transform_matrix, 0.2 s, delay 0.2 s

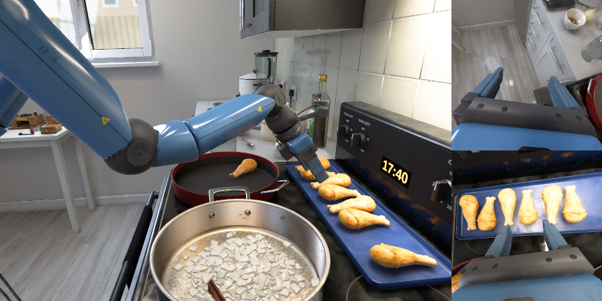R 629 -520 89, 37 -42 -83, -75 -66 0, 64. L 536 212 219, 66 10 -75, 16 -99 0, 94. Base. Camera -43 -671 388, 80 49 -34, 52 -86 -3
right matrix: 0.545 -0.752 0.370 0.629 -0.625 -0.659 -0.419 -0.520 0.559 -0.003 -0.829 0.089; gripper: 0.064
left matrix: 0.738 0.156 0.657 0.536 0.116 -0.988 0.104 0.212 0.665 0.000 -0.747 0.219; gripper: 0.094
base: 0.000 0.000 0.000

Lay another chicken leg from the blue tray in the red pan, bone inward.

right matrix: 0.540 -0.757 0.368 0.627 -0.627 -0.653 -0.424 -0.525 0.561 -0.002 -0.828 0.090
left matrix: 0.738 0.156 0.657 0.536 0.117 -0.988 0.104 0.213 0.665 0.000 -0.747 0.219
